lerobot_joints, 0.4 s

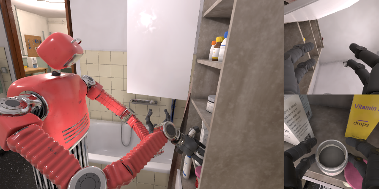R joints 65 18 -62 83 -157 59 -44, 740 -22 51, 81 24 -54, 28 -96 0, 53, tips 19 -35 147, 18 34 146, -18 36 147, -18 -36 146. L joints 50 18 -74 68 52 104 120, 516 106 178, 0 0 100, -98 -19 0, 67, tips 18 41 147, 18 -41 147, -18 -41 147, -18 41 147. Torso joints 458. Camera 521 -605 487, -13 95 -29, 99 14 4
{"right_j1.pos": 64.8, "right_j2.pos": 18.2, "right_j3.pos": -62.4, "right_j4.pos": 83.4, "right_j5.pos": -157.2, "right_j6.pos": 59.1, "right_j7.pos": -44.4, "right_grip.pos": 42, "right_thumb_x.pos": 18.6, "right_thumb_y.pos": -34.9, "right_thumb_z.pos": 146.9, "right_index_x.pos": 18.4, "right_index_y.pos": 34.4, "right_index_z.pos": 146.2, "right_middle_x.pos": -18.4, "right_middle_y.pos": 36.0, "right_middle_z.pos": 146.7, "right_ring_x.pos": -18.4, "right_ring_y.pos": -35.9, "right_ring_z.pos": 146.5, "left_j1.pos": 50.2, "left_j2.pos": 18.3, "left_j3.pos": -74.4, "left_j4.pos": 68.2, "left_j5.pos": 52.2, "left_j6.pos": 104.1, "left_j7.pos": 120.3, "left_grip.pos": 53, "left_thumb_x.pos": 18.4, "left_thumb_y.pos": 41.4, "left_thumb_z.pos": 146.9, "left_index_x.pos": 18.4, "left_index_y.pos": -41.4, "left_index_z.pos": 146.6, "left_middle_x.pos": -18.4, "left_middle_y.pos": -41.4, "left_middle_z.pos": 146.6, "left_ring_x.pos": -18.4, "left_ring_y.pos": 41.4, "left_ring_z.pos": 146.6, "t1.pos": 458.5}

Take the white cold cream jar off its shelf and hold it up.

{"right_j1.pos": 65.9, "right_j2.pos": 18.3, "right_j3.pos": -62.0, "right_j4.pos": 84.0, "right_j5.pos": -156.1, "right_j6.pos": 60.3, "right_j7.pos": -44.8, "right_grip.pos": 42, "right_thumb_x.pos": 18.5, "right_thumb_y.pos": -35.3, "right_thumb_z.pos": 147.4, "right_index_x.pos": 18.4, "right_index_y.pos": 34.5, "right_index_z.pos": 146.1, "right_middle_x.pos": -18.4, "right_middle_y.pos": 30.0, "right_middle_z.pos": 145.7, "right_ring_x.pos": -18.4, "right_ring_y.pos": -29.8, "right_ring_z.pos": 145.4, "left_j1.pos": 50.2, "left_j2.pos": 18.3, "left_j3.pos": -74.4, "left_j4.pos": 68.2, "left_j5.pos": 52.2, "left_j6.pos": 104.1, "left_j7.pos": 120.2, "left_grip.pos": 53, "left_thumb_x.pos": 18.4, "left_thumb_y.pos": 40.8, "left_thumb_z.pos": 146.5, "left_index_x.pos": 18.4, "left_index_y.pos": -41.7, "left_index_z.pos": 146.6, "left_middle_x.pos": -18.4, "left_middle_y.pos": -41.7, "left_middle_z.pos": 146.6, "left_ring_x.pos": -18.4, "left_ring_y.pos": 41.7, "left_ring_z.pos": 146.7, "t1.pos": 458.5}
